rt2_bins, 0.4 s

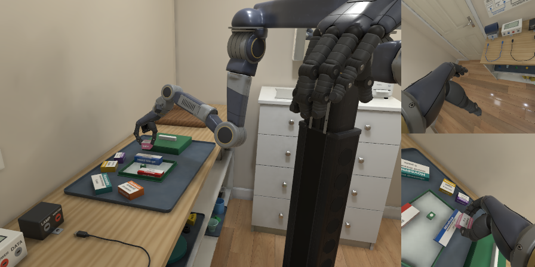R 358 -497 96, 0 -1 -100, 79 -62 0, 32, tips 15 22 124, 23 68 126, 6 69 125, -10 42 56, -22 42 51. L 383 390 460, 0 0 -100, -100 0 0, 96, tips 15 12 123, 21 -106 124, 4 -106 125, -12 -107 122, -28 -104 102. Base. Camera 701 631 542, -44 -83 -33, -88 47 0

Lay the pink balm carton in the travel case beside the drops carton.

0 145 192 120 129 129 111 209 128 128 128 128 128 128 128 128 128 128 128 128 128 128 128 128 128 128 128 128 128 0 128 128 128 128 128 128 128 128 128 128 128 128 128 128 128 128 128 128
